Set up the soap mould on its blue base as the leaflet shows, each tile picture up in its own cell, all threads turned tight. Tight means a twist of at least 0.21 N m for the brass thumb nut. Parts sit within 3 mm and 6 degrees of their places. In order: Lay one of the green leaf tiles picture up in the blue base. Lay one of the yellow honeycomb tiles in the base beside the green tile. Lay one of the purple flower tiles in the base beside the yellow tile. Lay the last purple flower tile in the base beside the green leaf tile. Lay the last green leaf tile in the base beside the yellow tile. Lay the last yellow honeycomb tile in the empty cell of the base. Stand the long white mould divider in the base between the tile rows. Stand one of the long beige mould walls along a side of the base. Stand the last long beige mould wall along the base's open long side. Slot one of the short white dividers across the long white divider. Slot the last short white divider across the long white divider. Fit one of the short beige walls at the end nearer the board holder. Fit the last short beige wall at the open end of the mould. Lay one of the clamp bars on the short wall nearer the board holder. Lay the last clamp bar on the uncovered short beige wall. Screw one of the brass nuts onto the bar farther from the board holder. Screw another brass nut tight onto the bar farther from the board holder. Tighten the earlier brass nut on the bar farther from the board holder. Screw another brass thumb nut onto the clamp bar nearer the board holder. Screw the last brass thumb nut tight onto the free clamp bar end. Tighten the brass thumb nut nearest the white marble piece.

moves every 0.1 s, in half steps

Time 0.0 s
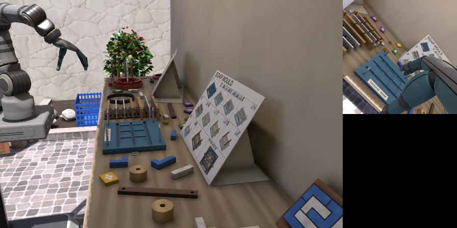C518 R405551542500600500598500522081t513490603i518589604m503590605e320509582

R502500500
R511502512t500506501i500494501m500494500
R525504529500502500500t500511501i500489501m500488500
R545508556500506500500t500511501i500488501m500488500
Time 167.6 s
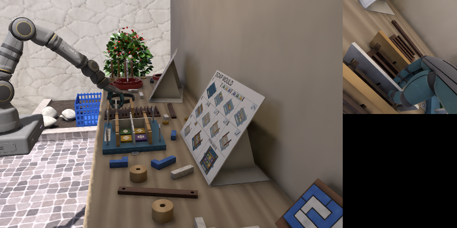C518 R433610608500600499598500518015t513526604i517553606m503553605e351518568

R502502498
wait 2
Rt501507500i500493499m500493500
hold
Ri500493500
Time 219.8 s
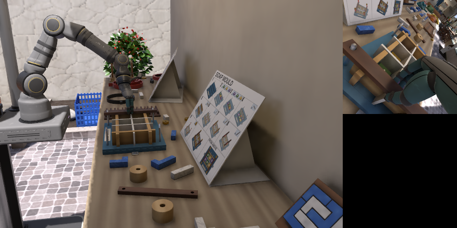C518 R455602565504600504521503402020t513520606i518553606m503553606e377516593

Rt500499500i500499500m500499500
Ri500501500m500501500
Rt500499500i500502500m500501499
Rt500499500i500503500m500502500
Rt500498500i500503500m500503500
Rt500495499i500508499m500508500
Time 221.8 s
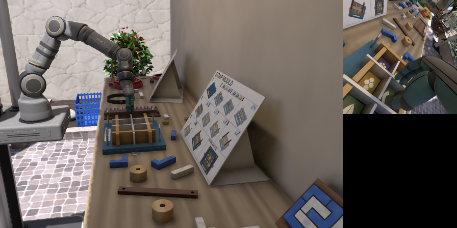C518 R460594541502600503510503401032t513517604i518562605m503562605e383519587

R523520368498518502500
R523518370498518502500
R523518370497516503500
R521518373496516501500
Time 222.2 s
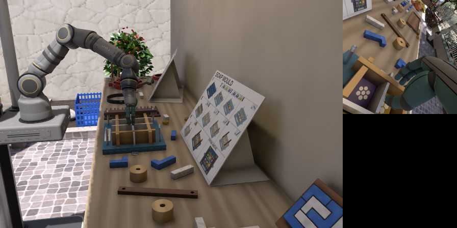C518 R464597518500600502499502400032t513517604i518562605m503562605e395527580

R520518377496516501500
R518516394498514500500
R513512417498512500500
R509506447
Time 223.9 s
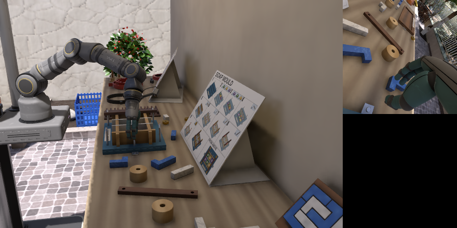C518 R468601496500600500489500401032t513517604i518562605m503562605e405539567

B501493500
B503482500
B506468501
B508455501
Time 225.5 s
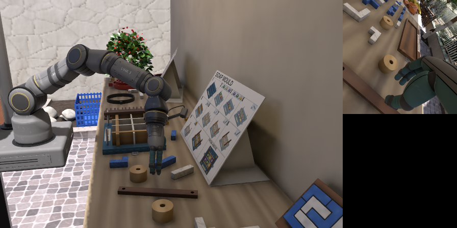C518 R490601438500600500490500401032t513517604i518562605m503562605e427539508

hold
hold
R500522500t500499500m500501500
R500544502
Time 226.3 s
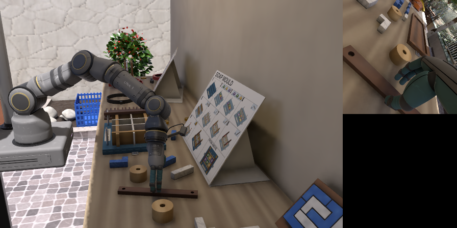C518 R490616439500600500490500400034t513516604i518562605m503563606e429544509

R498538500
hold
hold
hold
Rt500505500i500495500m500494500
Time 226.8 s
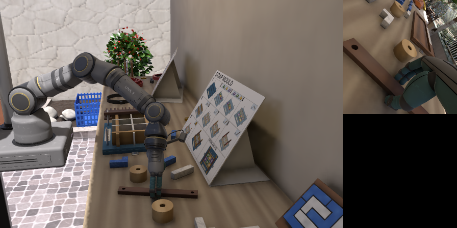C518 R490620439500600500490500400033t513516604i518562605m503563606e430546509

Rt501510500i500493500m500492500
Ri500493500m500492500
Ri500494500m500494500
Rt501507500i500494500m500493499
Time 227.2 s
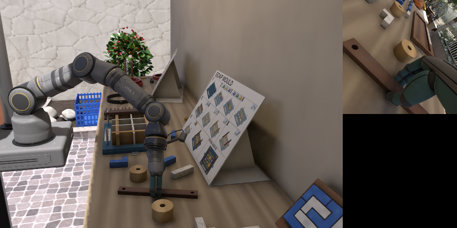C518 R490620439500600500490500400021t513522605i518556606m503555606e430546509

Rt501511499i499492499m500491498
Rt501515498i499491498m500490497
Rt501519496i499489497m501489495
Rt501520495i499488496m501488494
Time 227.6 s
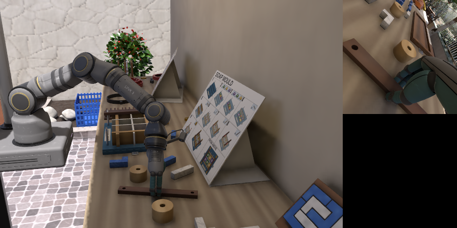C518 R490619439500600500490500400019t514522606i517554606m503553606e430546509

Rt500518495i500489496
hold
hold
R500480502
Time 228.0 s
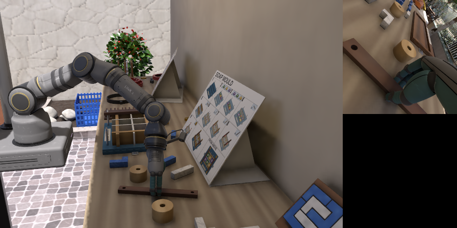C518 R490619439500600500490500400019t513521606i518553605m504552605e430546509

R500456508500498500500
R493424526
R484408549500494500500
R474414579500492500500
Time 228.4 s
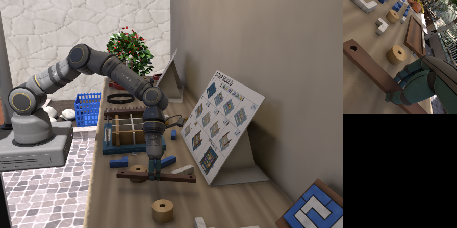C518 R489607444500600500493500400019t513521606i518552605m504552605e427539512

R467434603500490500500
R462456619500488500500
R460470627500486502500
R459478630500486502500
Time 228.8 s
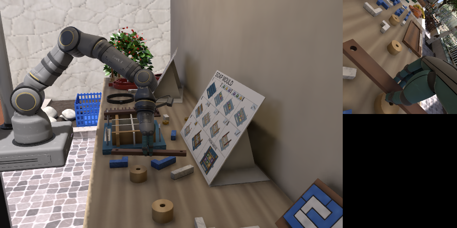C518 R482599464500600500500500400019t513521606i518552605m504552605e416526524

R459480630500488502500
R459480630500488500500
R461480629500488500500
R461480629500486502500
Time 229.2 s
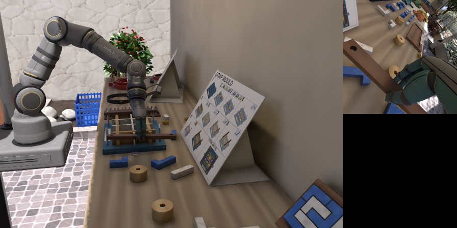C518 R475596486501600500508499400019t513521606i518552605m504552605e402518531

R460480627500486502500
R462480625502486502500
R464482616502488502500
R471484594500492502500
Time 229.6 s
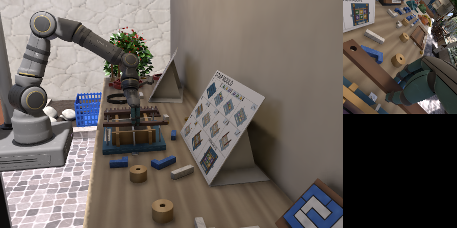C518 R468593508500600500516500401019t513521606i518552605m504552605e390513531

R478488568500494500500
R488494537
hold
R501500504
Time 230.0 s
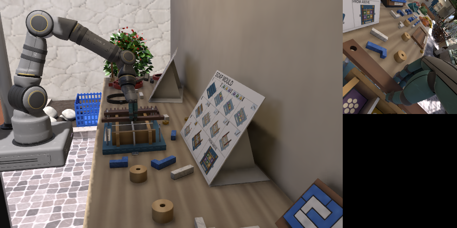C518 R465592514501600500518500402019t513521606i518552605m504552605e387511530

R502500500500500502500
hold
hold
hold
R502498498502500500500
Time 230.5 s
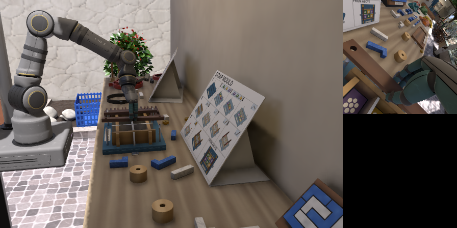C518 R465592514500600500518500402019t513521606i518552605m504552605e387512530

R502500498504500499500
hold
R499500496504498499500
R499500496504498499500
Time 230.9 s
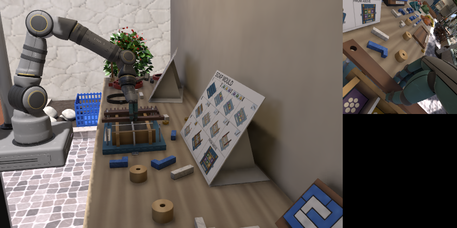C518 R465592514500600502518502402019t513521606i518552605m504552605e387511529

R499500496506498499500
hold
R501500496504500499500
R501500496504500501500
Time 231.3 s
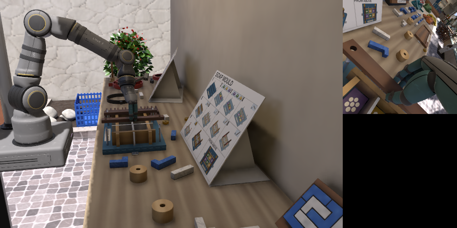C518 R465592514501600505519505402019t513521606i518552605m504552605e386511528

R501502496504500501500
R502504498504500499500
R500508498
R500510498502500500500
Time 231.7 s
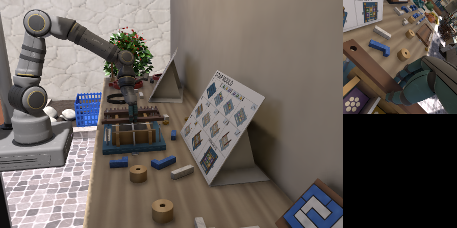C518 R465593514501600507519507402019t513521606i518552605m504552605e386511528

R500512498
R502512500
R502512500
R502512500
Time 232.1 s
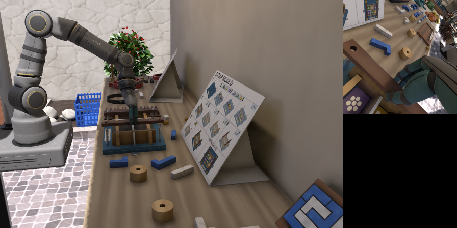C518 R465595514501600507519507402019t513521606i518552605m504552605e387511528

R500512498
R500512500
R500510500
R502510500
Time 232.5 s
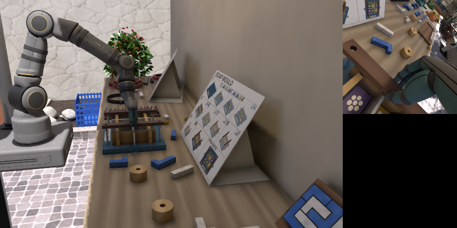C518 R465597514501600507519507402019t513521606i518552605m504552605e388512529

R502512498
R502514498
R500514500
R500512500
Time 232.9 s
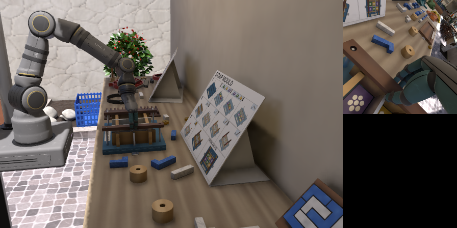C518 R465599514501600507519507402019t513521606i518552605m504552605e389512530

R500512500
R502512500
R502512500
R500508498
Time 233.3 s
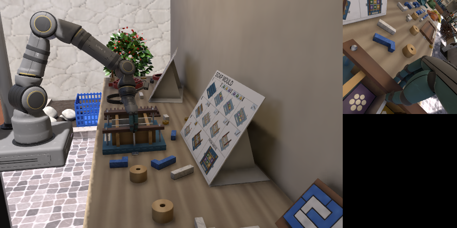C518 R465601514501600507519507402019t513521606i518552605m504552605e390513531

R500504498
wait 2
Rt498505498i499500500m500501500
Rt499502500i499500500m500500501
Rt500499500i500501500m500501500
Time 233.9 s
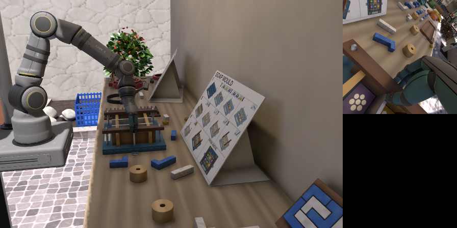C518 R465602514501600507519507402021t513520606i517553606m504553606e390513532

hold
Rt501499500i501501500m500501499
Rt500498500i500502500m500502500
Rt500495499i500506500m500506500
Ri500508500m500508500
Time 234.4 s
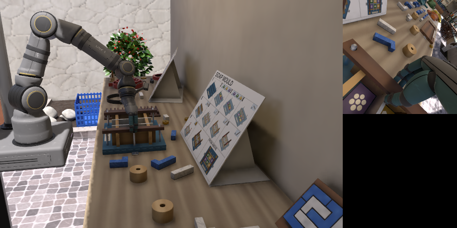C518 R465602514501600507519507402026t513517606i518556606m504556605e390513532

Rt499498499i500506500m500506500
Rt499501499
hold
Rt500502499
R502496500
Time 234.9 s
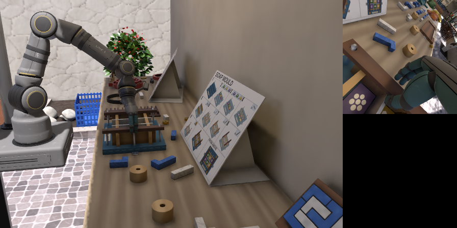C518 R465602514501600507519507402033t513517604i518562606m504562605e390513532

R500478500
R500456498
R500444498
R502446498
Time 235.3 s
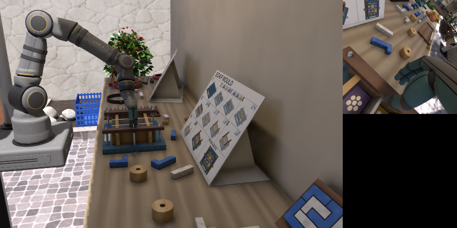C518 R465595513501600507519507402032t513517604i518562606m504562605e387511529

R502464500
R502482500
hold
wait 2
Rt500499500i500501500m500499500
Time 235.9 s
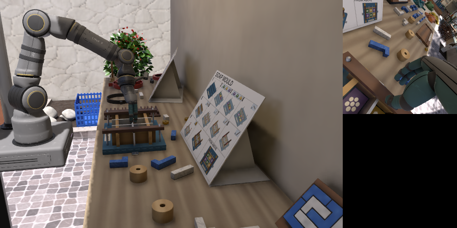C518 R465591514501600507519507402032t513517604i518562606m504562605e386511527

Rt500494501i499508501m500492495
Rt500484502i497518501m500482483
Rt500477500i496521499m501477467
Rt500479498i496519497m502484464
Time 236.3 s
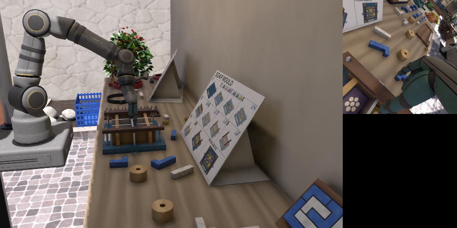C518 R465592514501600507519507402049t513499606i515581606m504540581e386511527

Rt500487497m501494476
hold
Rm500499496
Rm500499498
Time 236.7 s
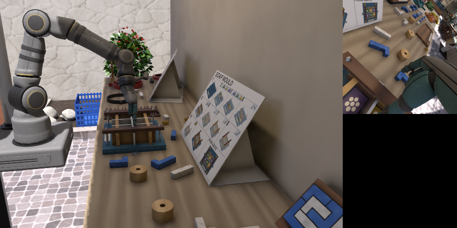C518 R465592514501600507519507402060t513490603i513589604m505537563e386511527

R504500509500496500500t500509501i500495501
R513500530498490500500t500515501i500489501
R525502558498482498500t500515501i500489501
R539502586498474498500t500512500i500487500
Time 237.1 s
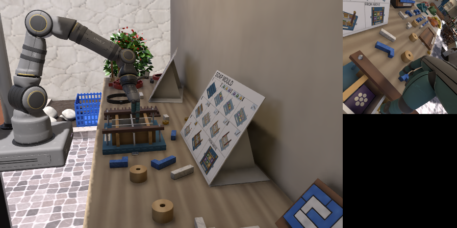C518 R468592520501600506525506403040t513504605i513578605m505536563e387511529

R548504606498468498500t500506500i500487500
R553504620496464499500t500507500i500493500
R553506623496462499500t500505500i500495500
R553504623496462499500i500497500
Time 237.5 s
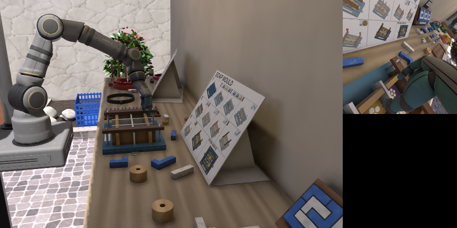C518 R476592540500600504545503411028t513511605i513568605m505536563e391515538

R553504623498462498500t500511499i500488499m500500498
R553504623498464498500t500499500i499499500m501500500
R553506623498464498500t500509499i500491499m500500499
R553506622498464498500t500496500i500504500m500500501
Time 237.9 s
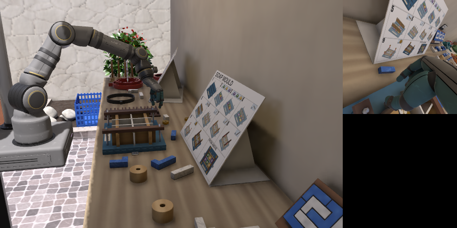C518 R485593562500600501564501423018t513517604i513560605m505536562e397522547

R549516614498464498500t500497500
R544536599498468498500
R532552571498476500500
R519556539
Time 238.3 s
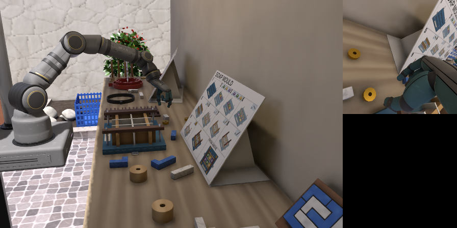C518 R492600578499600499576500435025t513513604i513565605m505536562e404531555

R507542515
R502524502
R502508498502500498500
hold
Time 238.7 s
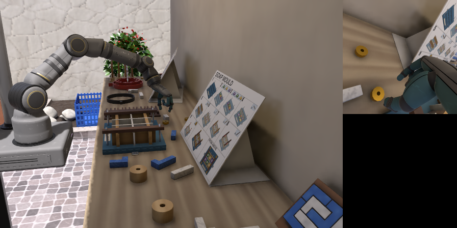C518 R492604579500600500577500436025t513513604i513565605m505536562e405534557

hold
hold
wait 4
R500514498
R502532500
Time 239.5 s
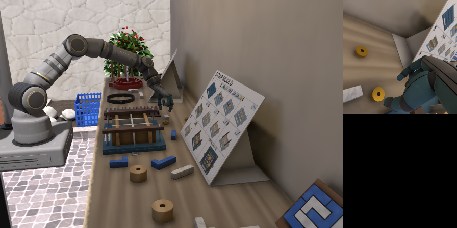C518 R492605579500600500577500436025t513513604i513565605m505536562e405534557

R502556500500500502500
R502568502
R502564500
R500550500
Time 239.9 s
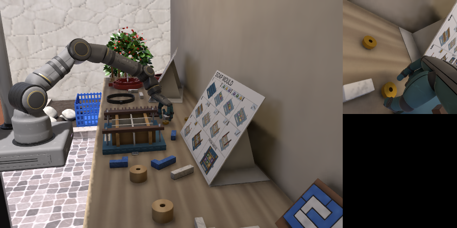C518 R493616580499600500577500436025t513513604i513565605m505536562e407538559

R500528498
R500512498
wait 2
Rt500503500i500498500
Rt500509500i500492500
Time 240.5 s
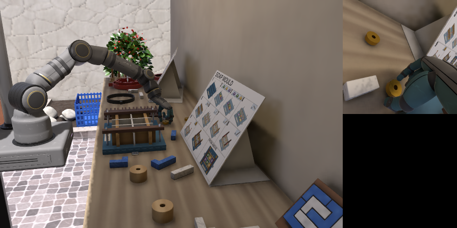C518 R493619580500600500577500436023t513514604i513564605m505536562e408540560

Rt500512500i500489500
Rt500503500i500496500
Rt500504499i500497499m500500499
Rt501509498i501492498m500500497
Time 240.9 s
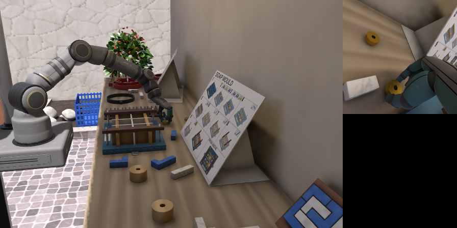C518 R493619580500600500577500436014t512520604i513558605m505536562e408540560

R502496498t502515496i502486496
R502478498m500500497
R502454498t502515496i502485496m500500497
R499420496500498500500t501515496
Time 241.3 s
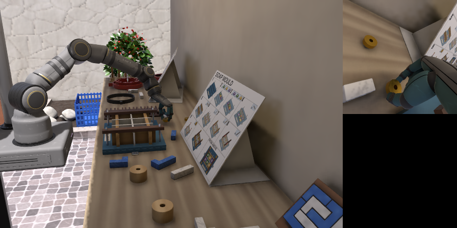C518 R493614580500600500577500436012t513522604i513557605m505536558e407539559

R499398488500494500500m500500497
R497398468500484500500
R496418444500472500500
R496448423500462500500t502515496m500500498
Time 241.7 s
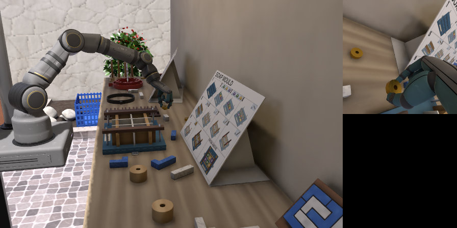C518 R492598574500600500584500445012t512522604i513557605m505536556e403529553

R496472415500456500500
R493488411500454500500
R494492413500454500500m500501498
R494492413500456500500
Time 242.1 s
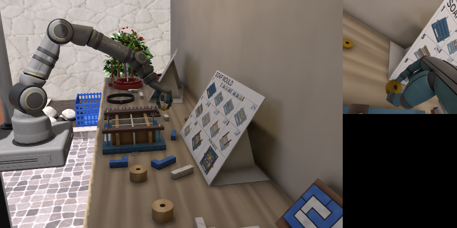C518 R491596559500600500595500470013t512522604i513557605m505537553e398519541

R495492413500456500500
R495494413500456502500
R494492413500454502500
R494492413500454500500
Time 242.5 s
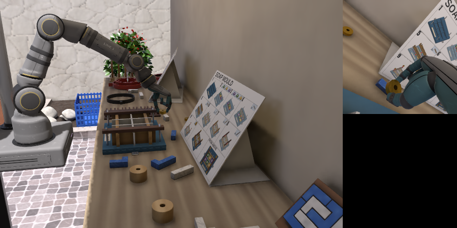C518 R490595544499600500600501496013t513522604i513557605m505538553e396514529

R494492413500454500500
R495492413500454500500
R495492411500454500500
R496492415500456500500
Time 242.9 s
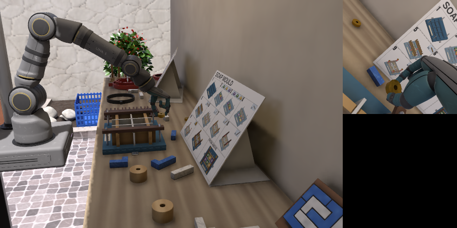C518 R489593530499600500597501523013t513522604i513557605m505538553e395512518

R497492421500458500500
R497494437500466500500
R498496453500476500500
R498498474500486500500
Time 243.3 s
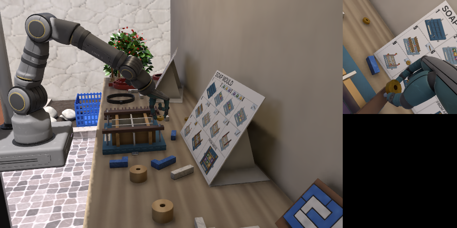C518 R489592519500600500591500541013t513522604i513557605m505538553e395513512

hold
R501500496
hold
hold
R500502500
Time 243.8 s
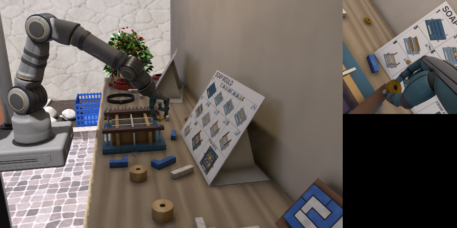C518 R489592518499600500590500543013t513522604i513557605m505538553e396513511

R500506500
R500510500
R500514498
R500514498
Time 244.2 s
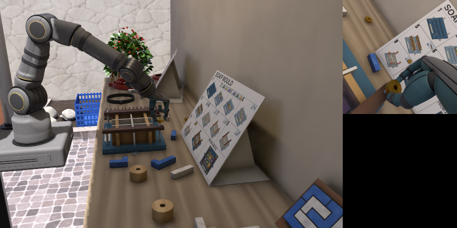C518 R489594518499600500590500543013t513522604i513557605m505538553e396514510

R500512498
R500510500
R500510500
R502508500
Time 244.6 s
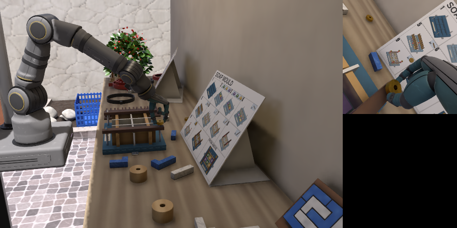C518 R489596519499600500590500543013t513522604i514557605m505538553e397514510

R502506500500500498500
hold
R502500500500500500500
hold
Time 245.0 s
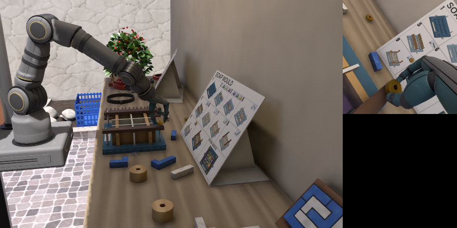C518 R489596518500600500590500543013t513522604i514557605m505538553e397514510

hold
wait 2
Rt503516495i501487496
hold
R502502500500522500500
